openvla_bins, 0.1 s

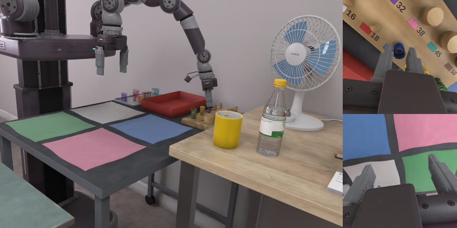R -211 -156 1043, -7 95 30, -62 19 -76, 94. L 180 -51 1384, 15 95 28, -8 29 -95, 26. Base. Camera 421, 7 -95 -30

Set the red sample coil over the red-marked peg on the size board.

128 128 128 128 128 128 255 128 120 125 128 128 128 72 128 128 128
